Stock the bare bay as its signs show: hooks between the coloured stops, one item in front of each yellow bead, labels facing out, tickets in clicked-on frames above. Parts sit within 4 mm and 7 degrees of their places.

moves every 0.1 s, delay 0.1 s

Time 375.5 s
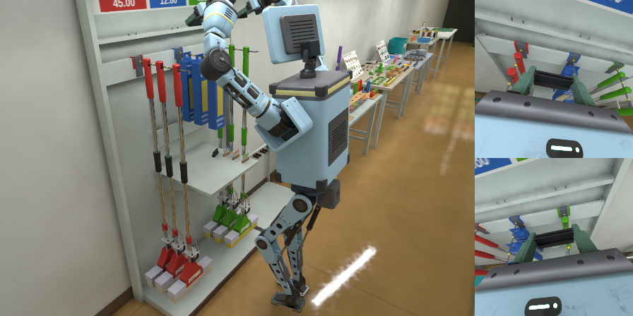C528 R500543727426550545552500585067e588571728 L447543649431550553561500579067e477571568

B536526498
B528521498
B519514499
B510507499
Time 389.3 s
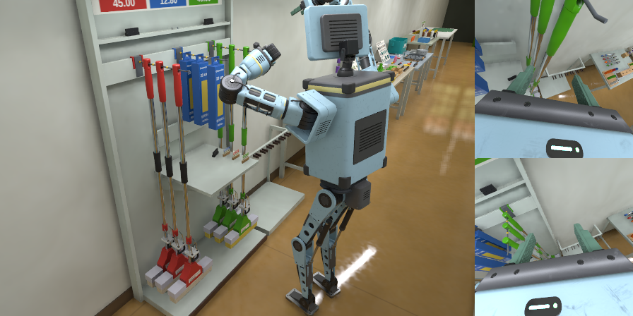C528 R579543752442550564574500567076e664571728 L523608701472555579589485542076e493605603

L508552503497499495500
L508552503497499494500
L508552503497499494500
L508552503497499495500
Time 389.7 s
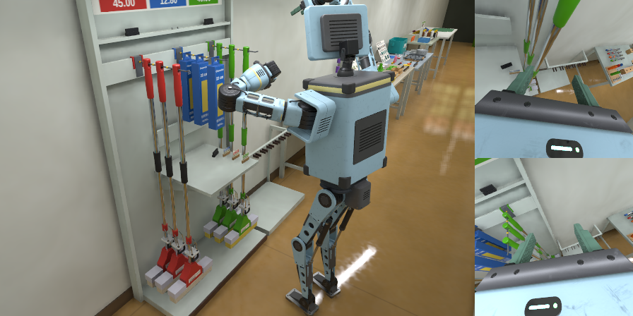C528 R579543752442550564574500567076e664571728 L527634703476561575587479545076e491615605

L509553503497499495500
L508552503497499495500
L508552503497499495500
L508553503497499495500
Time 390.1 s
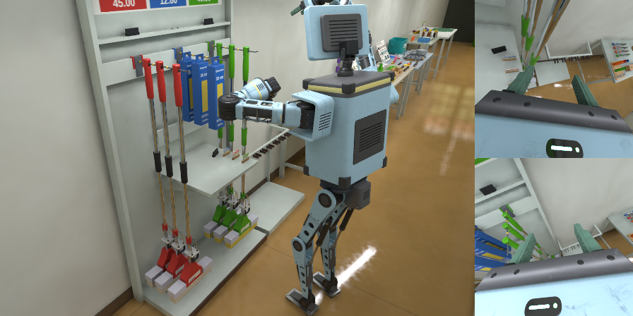C528 R579543752442550564574500567076e664571728 L531657704480566572584475547076e491627608

L507551503497499495500
L503550504497498496500
L491545504497495498500e504519503
L478540504497492501500
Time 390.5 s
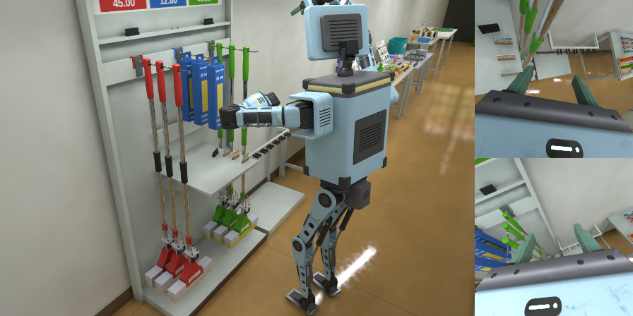C528 R579543752442550564574500567076e664571728 L533679706483571569581471550076e493640610

L466533504497490504500
L458530504496488506500
L454529504495487507500
L454528504495488507500
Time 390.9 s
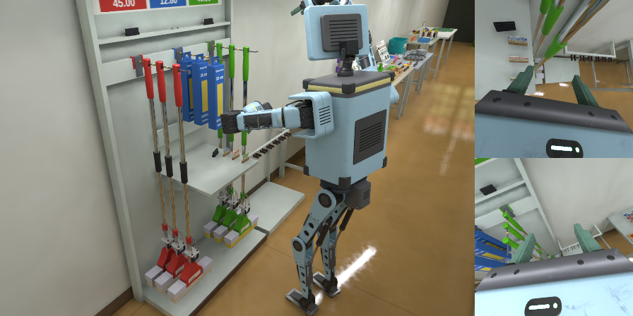C528 R579543752442550564574500567076e664571728 L520695707470573562574478563076e494645611

L454528504496488507500
L454529503496487507500
L454528503496487507500
L455527504496487506500
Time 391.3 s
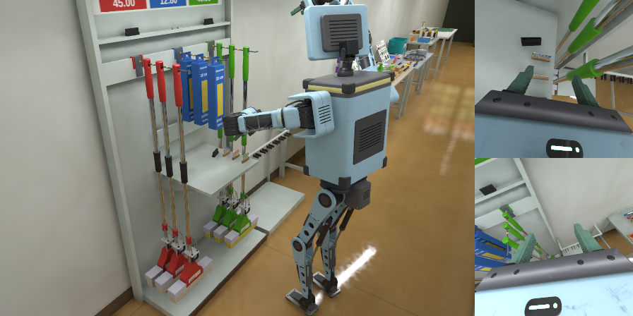C528 R579543752442550564574500567076e664571728 L500708709452573549563490577076e496649614

L456527507496487505500
L457526510497486504500
L461525513498486502500
L466522515499487501500
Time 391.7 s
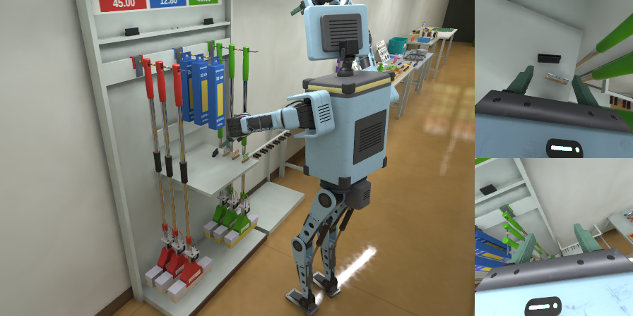C528 R579543752442550564574500567076e664571728 L480720711438571533546499589076e501655622

L473517513500490500500
L482511509500493500500
L491504505
L498502503
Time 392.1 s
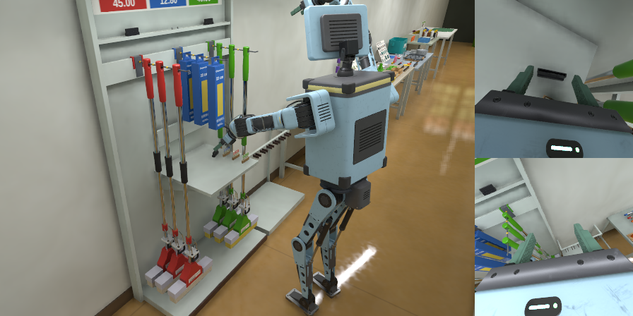C528 R579543752442550564574500567076e664571728 L467727716433571522532500595076e510659634

hold
L500500500
hold
hold
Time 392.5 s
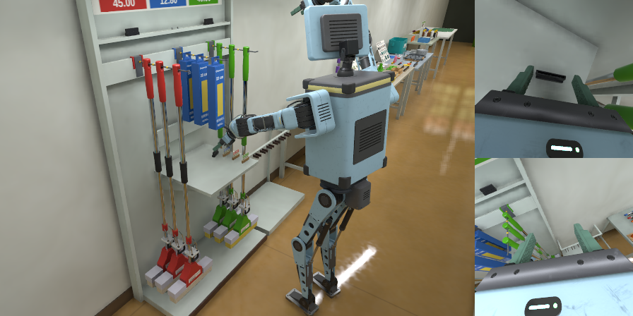C528 R579543752442550564574500567076e664571728 L467728717433571522532500595076e511659635

L496504501
L493508501
L493513501
L493515501
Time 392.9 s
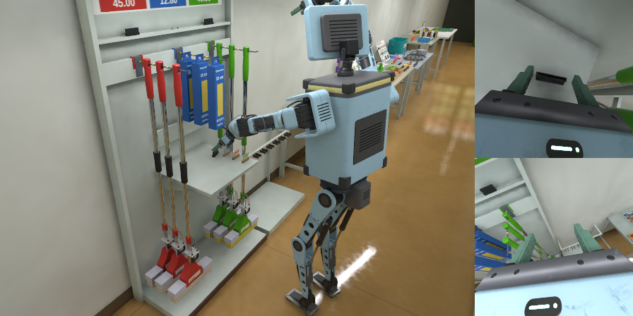C528 R579543752442550564574500567076e664571728 L465730717433571522532500595076e513660635

L495516501
L499514501
L500511500
L500507500501500499497
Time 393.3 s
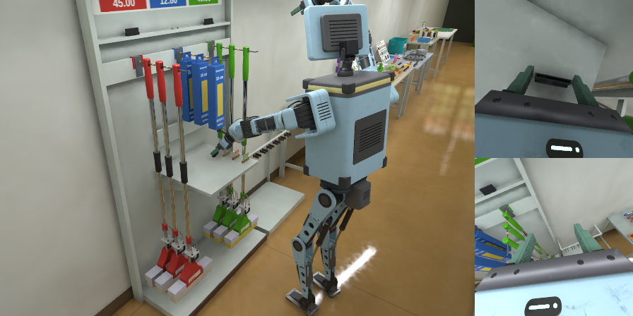C528 R579543752442550564574500567076e664571728 L463736718433571522532500595076e517663639

L500504500
L500502500500500500497
L500501500
L500501500500500500497
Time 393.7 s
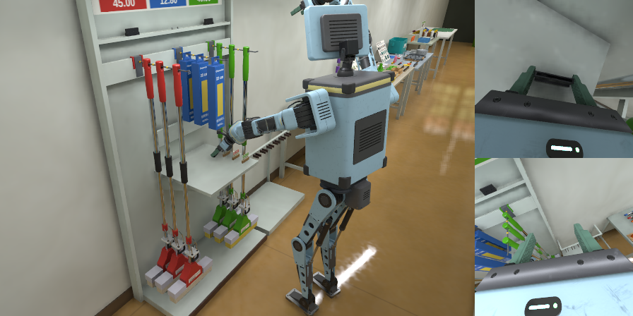C528 R579543752442550564574500567076e664571728 L463738717433571523532500595070e519664639

hold
L500500500500500500497
hold
L500496500
L501491499
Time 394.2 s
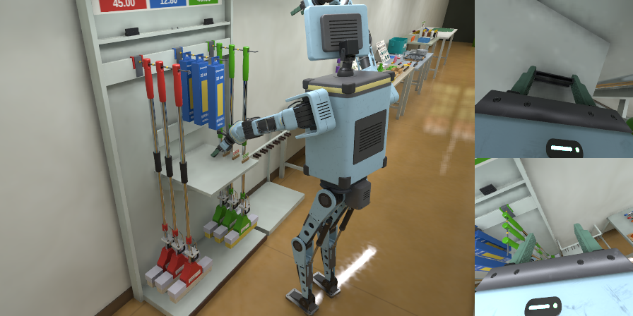C528 R579543752442550564574500567076e664571728 L463738718433571523532500595068e519664639

L502482499
L504475498500500501500e481485489
L512470495500500504500e478483485
L521469490501500506500e479486482
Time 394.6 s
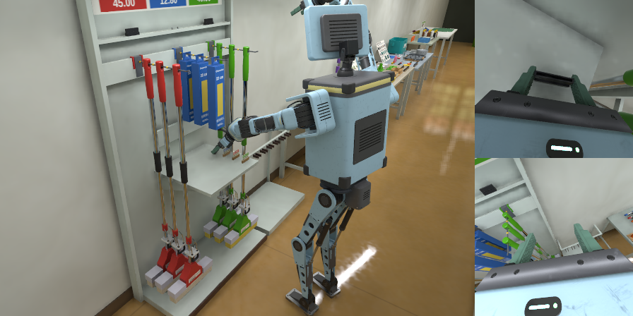C528 R579543752442550564574500567076e664571728 L464731717433570523532500595068e513661636

L528467487502500507500
L530467485502500508500
L526480481501502506500
L517494479500505503500
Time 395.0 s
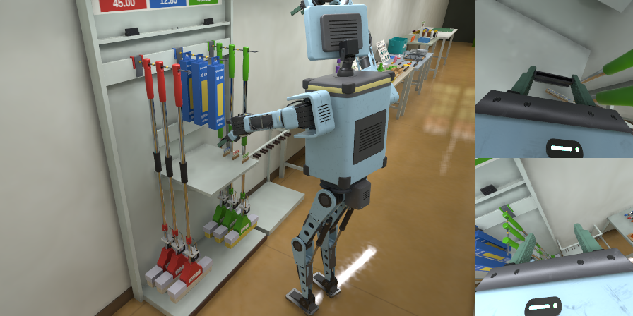C528 R579543752442550564574500567076e664571728 L476717712426563525532501595068e505655628

L505511475499508499500
L496526471498511495500
L492533469497512494500
L492535469497512494500
